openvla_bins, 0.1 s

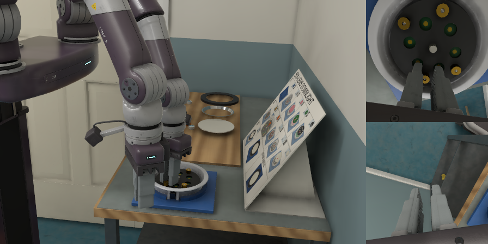R -75 144 776, -3 93 36, -36 -35 87, 17. L -35 141 1028, -4 93 35, 81 24 -54, 17. Base. Camera 553, 4 -93 -36

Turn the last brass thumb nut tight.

128 128 128 128 128 128 46 126 128 128 130 86 112 46 128 128 128
